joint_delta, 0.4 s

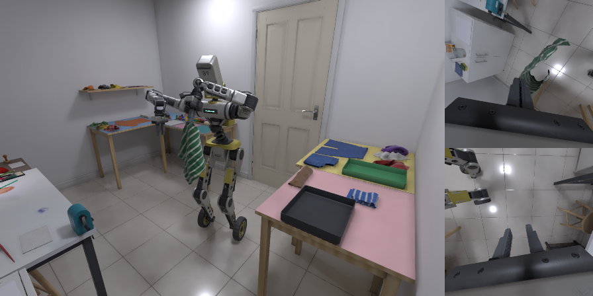R joints 126 58 -115 121 -75 84 -34, 380 -230 1032, 8 0 -100, 100 4 8, 30. L joints 112 32 -80 99 84 -97 -24, 496 113 1174, 50 0 -87, -87 0 -50, 2. Torso joints 403. Base. Camera 1407 816 1429, -82 -46 -34, -48 88 -2

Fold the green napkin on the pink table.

R500500500501500500501500 L500500500500500500501498 B500500642
